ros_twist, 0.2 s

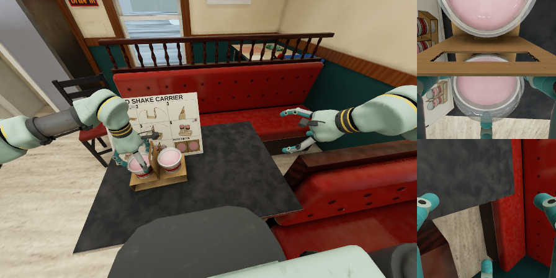R 418 -379 231, 62 15 -77, 67 -61 42, 132, tips 0 -74 147, 64 37 147, -64 37 147. L 468 194 125, 0 0 -100, -84 -55 0, 91, tips 0 54 147, 46 -26 147, -46 -27 147. Base. Camera 105 -15 566, 70 -12 -71, -17 -99 0

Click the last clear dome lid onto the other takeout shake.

right_twist: {linear: {x: 0.000, y: 0.000, z: 0.000}, angular: {x: 0.00, y: 0.00, z: 0.00}}
right_gripper: {position: 0.133}
right_thumb: {thumb_x: 0.000, thumb_y: 0.000, thumb_z: 0.000}
right_index: {index_x: 0.000, index_y: 0.000, index_z: 0.000}
right_middle: {middle_x: 0.000, middle_y: 0.000, middle_z: 0.000}
left_twist: {linear: {x: 0.000, y: 0.000, z: 0.000}, angular: {x: 0.00, y: 0.00, z: 0.00}}
left_gripper: {position: 0.100}
left_thumb: {thumb_x: 0.000, thumb_y: 0.000, thumb_z: 0.000}
left_index: {index_x: 0.006, index_y: -0.001, index_z: 0.000}
left_middle: {middle_x: 0.000, middle_y: 0.000, middle_z: 0.000}
cmd_vel: {linear: {x: 0.000, y: 0.000}, angular: {z: 0.00}}
